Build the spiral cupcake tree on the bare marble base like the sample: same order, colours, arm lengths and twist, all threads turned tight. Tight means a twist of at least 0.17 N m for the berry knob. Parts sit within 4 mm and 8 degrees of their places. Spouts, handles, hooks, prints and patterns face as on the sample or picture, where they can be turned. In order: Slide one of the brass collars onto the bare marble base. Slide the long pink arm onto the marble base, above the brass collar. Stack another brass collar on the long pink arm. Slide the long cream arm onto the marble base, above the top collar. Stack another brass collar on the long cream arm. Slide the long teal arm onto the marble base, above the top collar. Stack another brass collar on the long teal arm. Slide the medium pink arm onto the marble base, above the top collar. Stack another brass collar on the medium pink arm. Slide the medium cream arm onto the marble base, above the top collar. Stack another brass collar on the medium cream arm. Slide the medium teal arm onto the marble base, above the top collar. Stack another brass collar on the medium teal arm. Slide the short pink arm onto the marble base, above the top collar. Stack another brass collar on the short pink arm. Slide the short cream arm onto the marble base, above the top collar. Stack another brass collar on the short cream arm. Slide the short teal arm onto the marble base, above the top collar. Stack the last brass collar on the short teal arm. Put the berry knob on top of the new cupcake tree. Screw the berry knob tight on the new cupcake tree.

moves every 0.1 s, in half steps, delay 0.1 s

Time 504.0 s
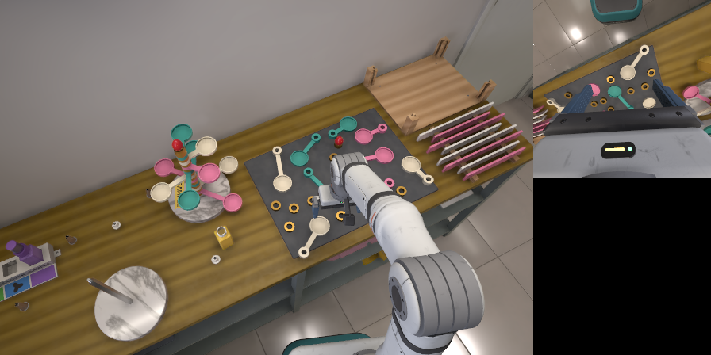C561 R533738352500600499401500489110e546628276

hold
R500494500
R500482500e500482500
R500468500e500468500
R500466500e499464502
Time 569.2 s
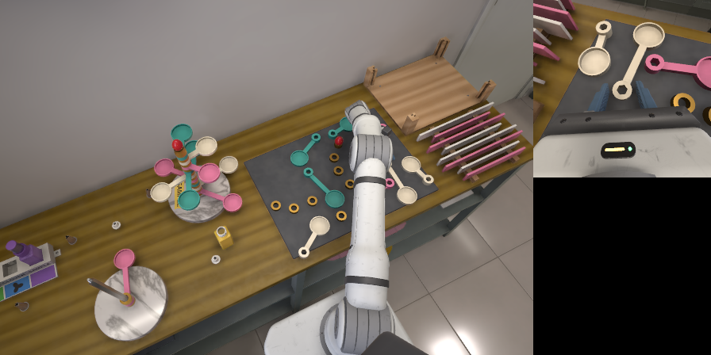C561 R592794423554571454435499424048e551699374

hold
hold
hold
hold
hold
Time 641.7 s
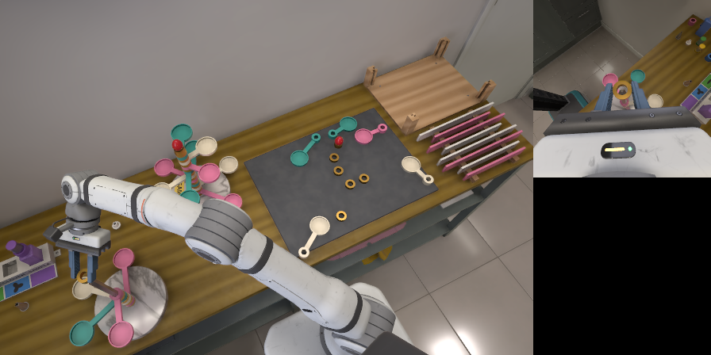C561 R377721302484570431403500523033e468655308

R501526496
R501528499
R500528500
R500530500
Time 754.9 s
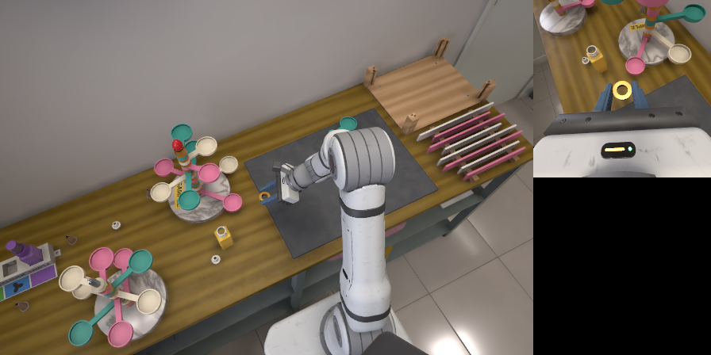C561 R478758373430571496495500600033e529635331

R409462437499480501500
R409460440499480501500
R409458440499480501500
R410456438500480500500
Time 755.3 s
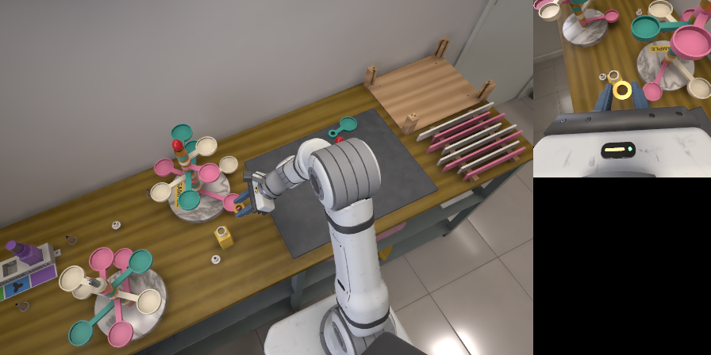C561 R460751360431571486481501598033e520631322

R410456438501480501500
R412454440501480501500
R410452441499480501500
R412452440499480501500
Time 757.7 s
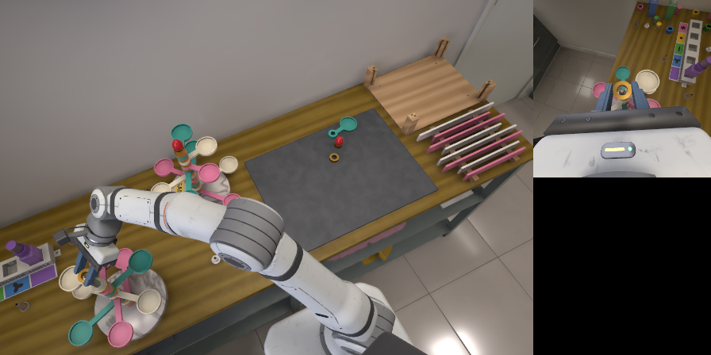C561 R376719303452571448427501569033e483639301

R500508497
R500518494
R498526493
R498526496
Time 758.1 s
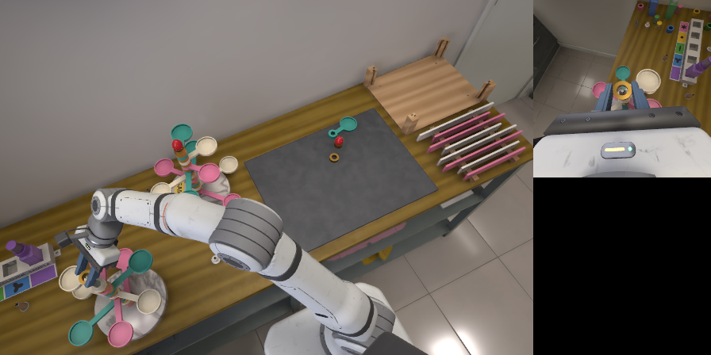C561 R376721302452571448427501569033e482640301

R500526500
R501526501
R500528500
R500530500
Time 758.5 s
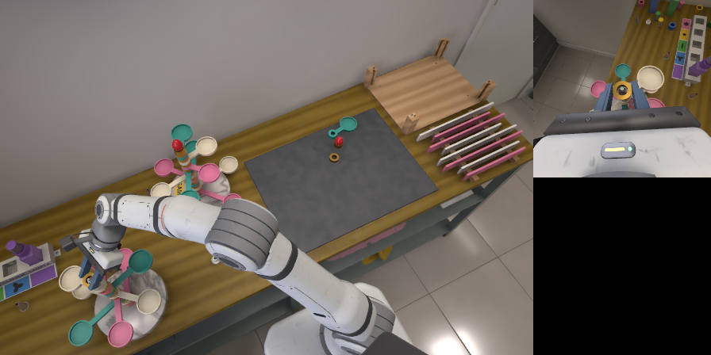C561 R376726302452571448427501569033e480641301

R500534500
R501534501
R500528500
R500516500
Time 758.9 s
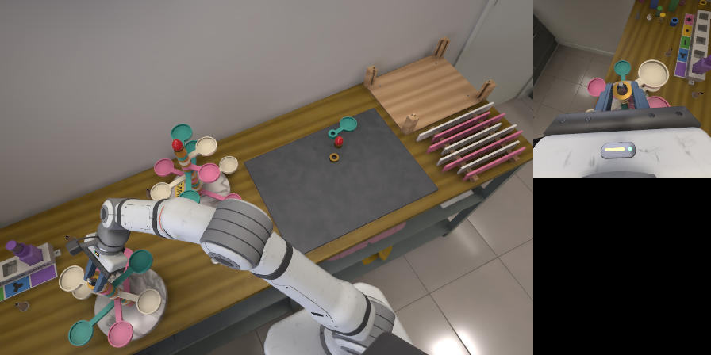C561 R376734302452571448427501569033e478643302

hold
hold
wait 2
R500500500500500500512
hold
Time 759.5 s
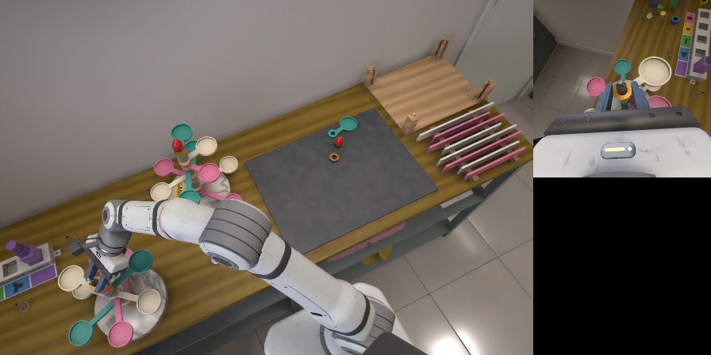C561 R376735302452571448427501569033e477644303

hold
hold
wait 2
R513490512
R528476528
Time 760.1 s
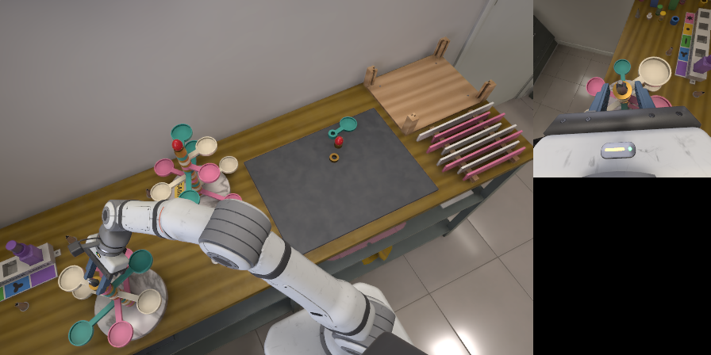C561 R376735302452571448427501569045e477644303

R542464543500498500500
R551462551500494500496
R566472562501484499500
R580482572503474497500
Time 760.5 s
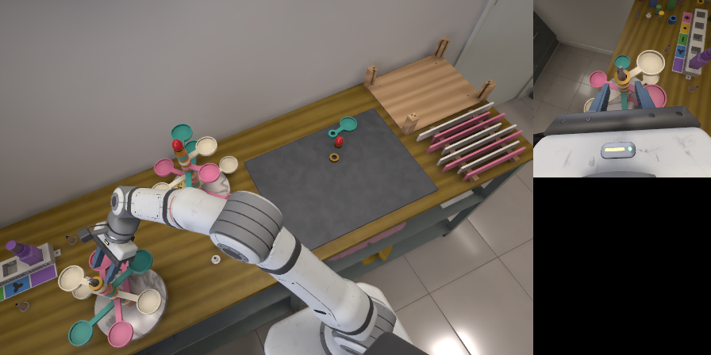C561 R382730308452571448427500568045e483641305

R592496577503468497500
R596506578503464497500
R599516575505460497500
R599520575505458497500
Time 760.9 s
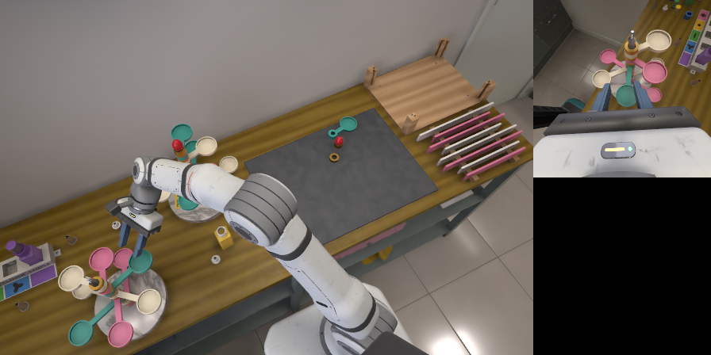C561 R400728324464572441414500552041e488640313

R598524574505458497500
R596524575505458497500
R596526575505456497500
R598526574507456498500
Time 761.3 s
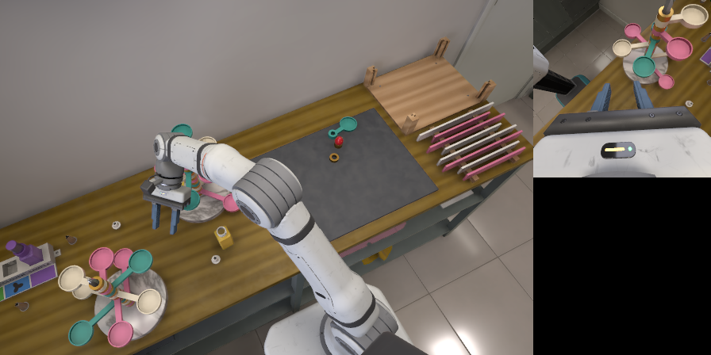C561 R417731337480574436404500529041e490643322

R598528574506458500500
R596526575506458500500
R595528577504456498500
R594526578504456498500
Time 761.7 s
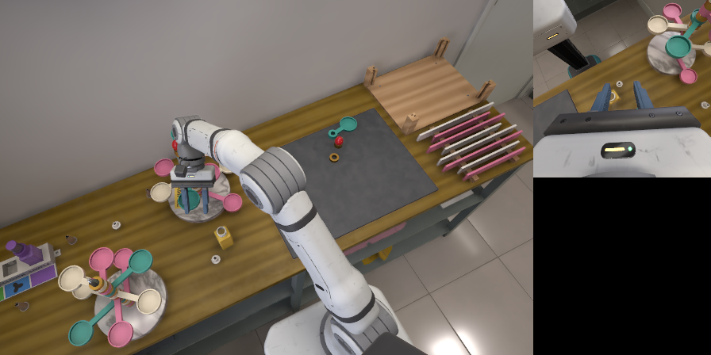C561 R439737354501577436400499498041e493648330

R595526580504456498500
R596524581503456500500
R595526583503458500500
R594524584503458500500
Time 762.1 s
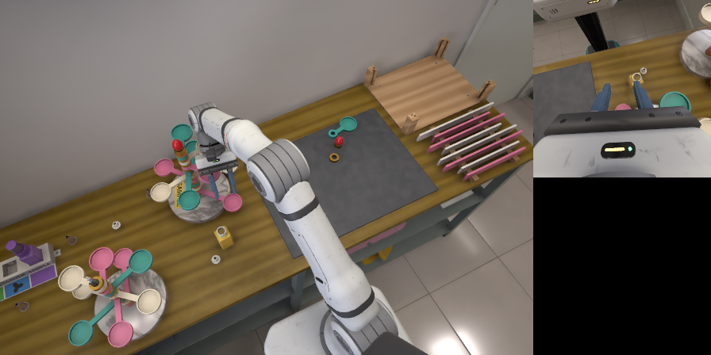C561 R455741368517578440404500472041e495653338

R592524586501458499500
R592524586500456500500
R591528587499456499500
R591528587500458497500
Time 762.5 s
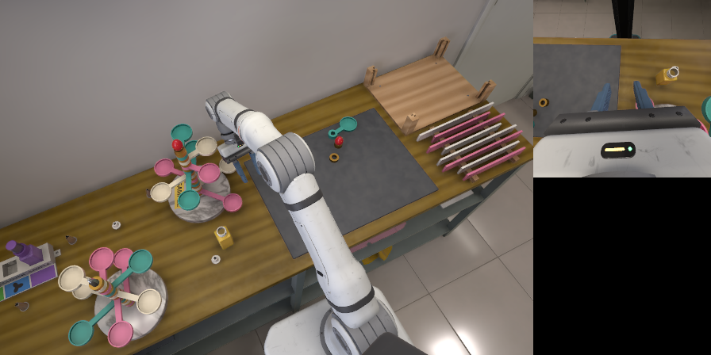C561 R476746387535579449418500443041e499658346

R588530587500458497500
R587530589500458497500
R587532589498458496500
R587534589498458496500
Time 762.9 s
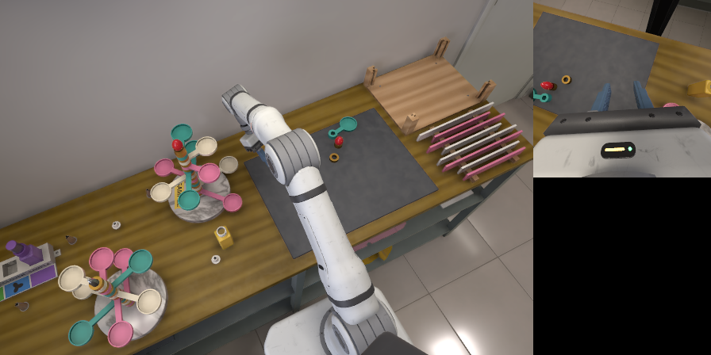C561 R494752404548578460437499423041e502665353

R586536590498458496500
R586536590500458497500
R584538589500458494500
R584540589500458494500
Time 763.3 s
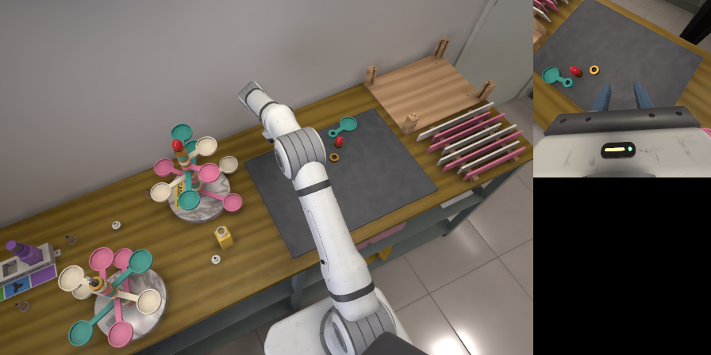C561 R509757419558576471457499410041e507673360

R583542590500458494500
R581542589501458496500
R580544588501458496500
R578546586501460496500
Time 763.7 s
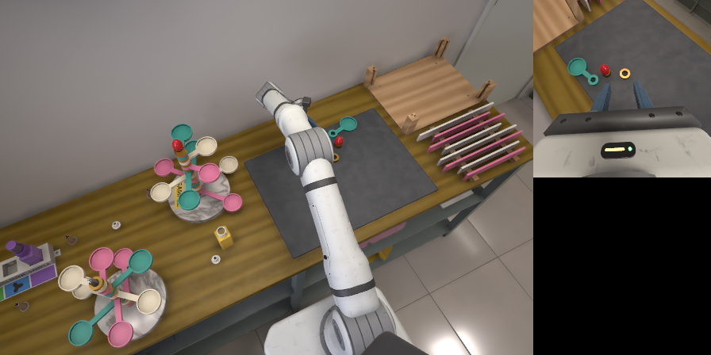C561 R528766439567573490486499401041e513681366

R575552584501462496500
R566556576503468494500
R545556551503478497500
R521550530501488499500
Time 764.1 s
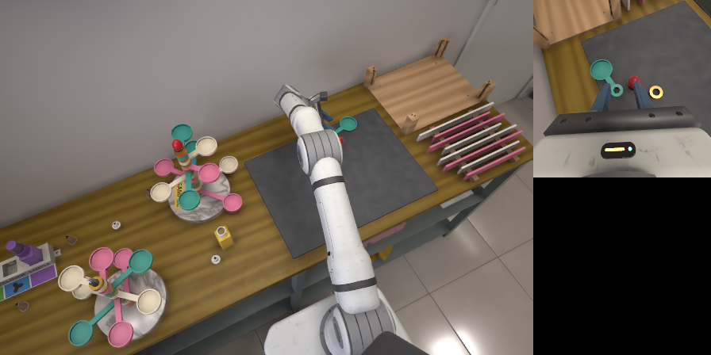C561 R542775453569572505508499400041e520690371

R508536512
R502524504
hold
R497504500
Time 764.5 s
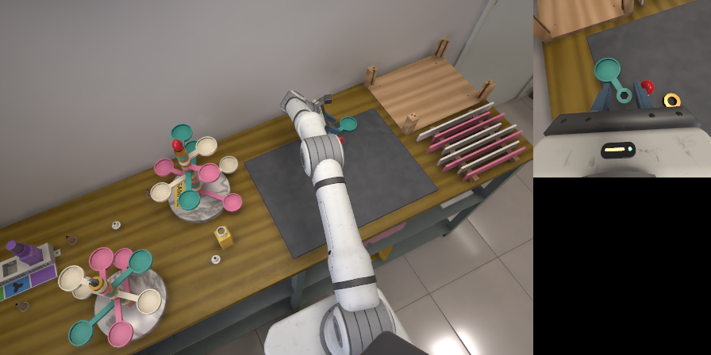C561 R547783459570571510515499401041e521697373

hold
hold
hold
R499506499500492500500
R500512497500486500500
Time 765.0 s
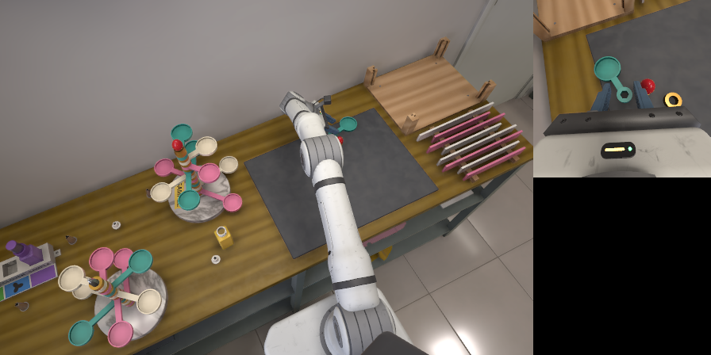C561 R546784459570571511516499401041e521697373

R500516497500484500500
R500518497501484501500
R499522499501488501500
R499524499
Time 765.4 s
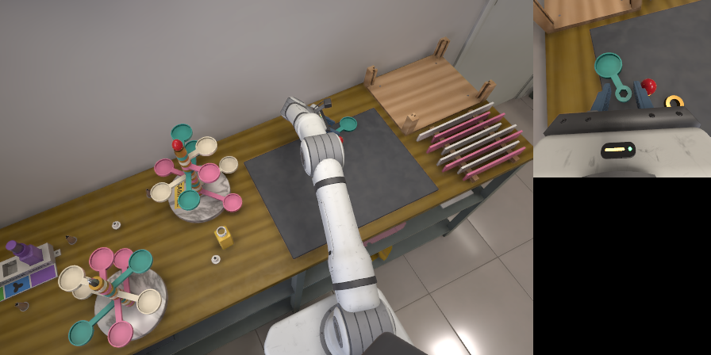C561 R546787459569571517524499403041e521694372

R500524500
R500524500
R500520500
R500516500
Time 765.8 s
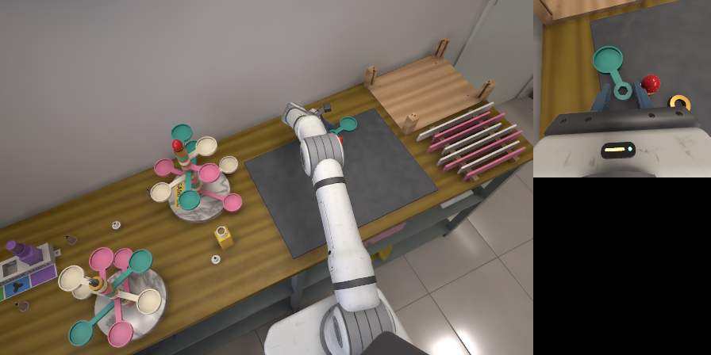C561 R546792459568571520528500404041e521696373

hold
hold
hold
R501500499500500500488
hold
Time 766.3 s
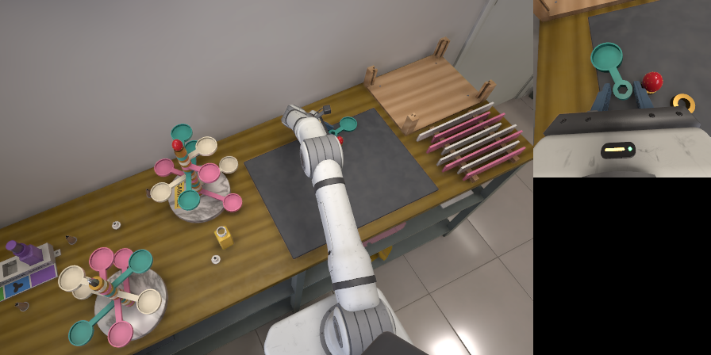C561 R546794459568571520528500404041e521698373

hold
hold
hold
hold
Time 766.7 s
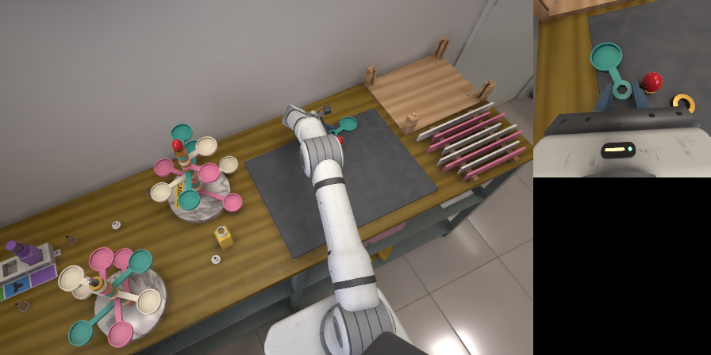C561 R546794458568571520528500404033e521698373

R500498500500500500495
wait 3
R496478502
R490456505
R486434506
R485426502500502500500
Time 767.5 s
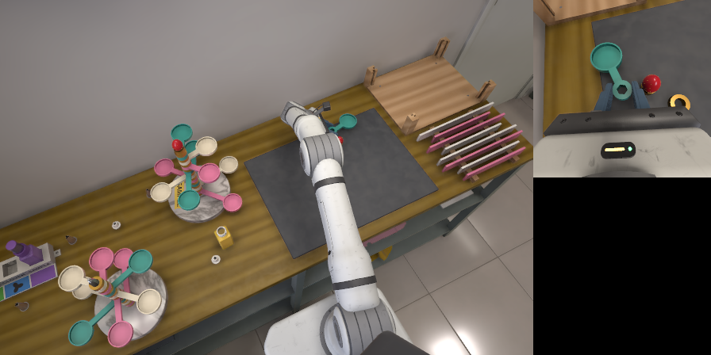C561 R545789459567571520528500404033e521695373

R472418489500512500500
R457416470499524499500
R441424449499534499500
R430436437500540500500
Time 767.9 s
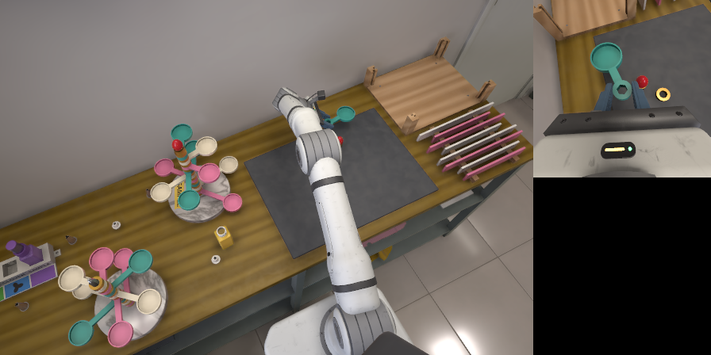C561 R540775457569571515521500402033e518687370

R425446428500542500500
R424450423500544500500
R425456422500542500500
R425458422500542500500
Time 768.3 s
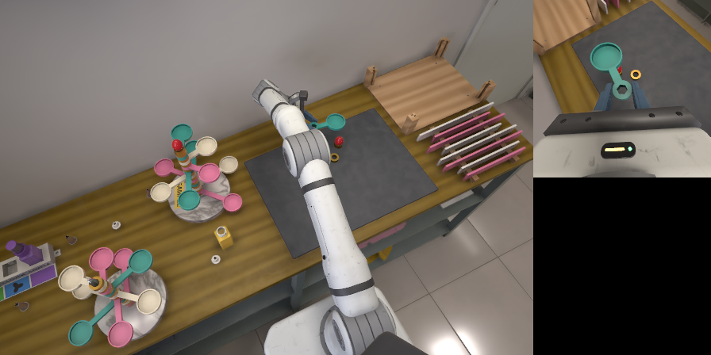C561 R524762442570571493490500401033e511683366

R425460419499542499500
R422460419497544500500
R423462418499544501500
R422462419500544500500
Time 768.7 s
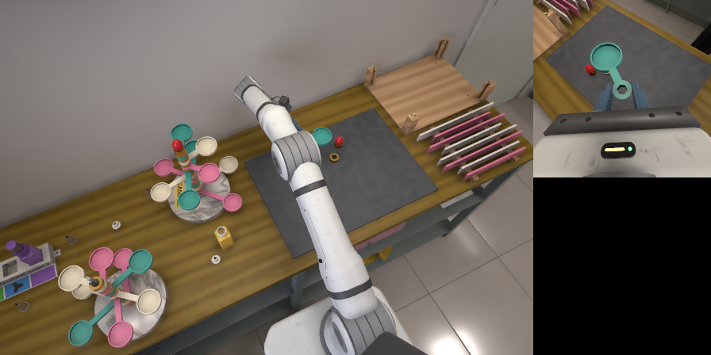C561 R508754426565571473462500407033e505679362

R423460418500542500500
R423462418500542500500
R425460419499544501500
R425460419499544501500
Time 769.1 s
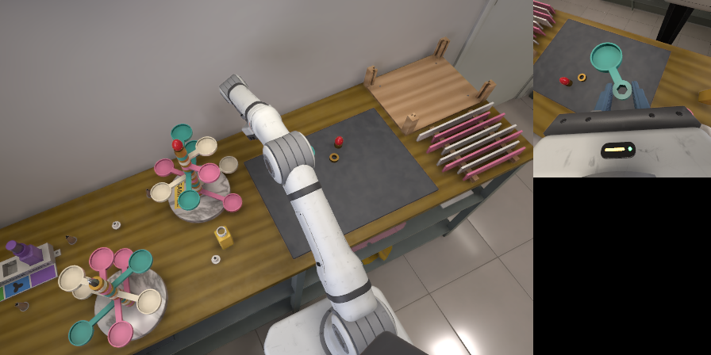C561 R493746410555571457438501422033e500674358

R423460421497544500500
R422460419499542499500
R423458421500542500500
R425456419500544500500
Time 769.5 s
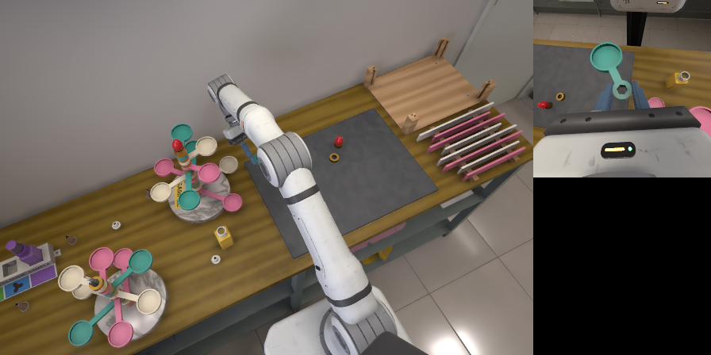C561 R480739396542571444420500440033e498668353

R423458421500544500500
R423460421499544501500
R421460421499542501500
R422460422499544501500
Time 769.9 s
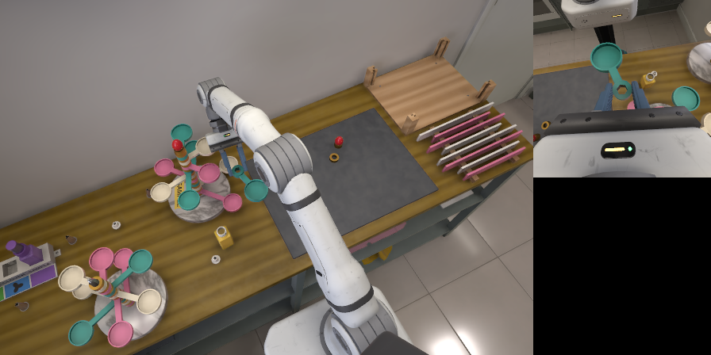C561 R463730379522571433405500469033e497658345

R421462424499544499500
R419466425500544500500
R418468424500542500500
R416468422499542501500
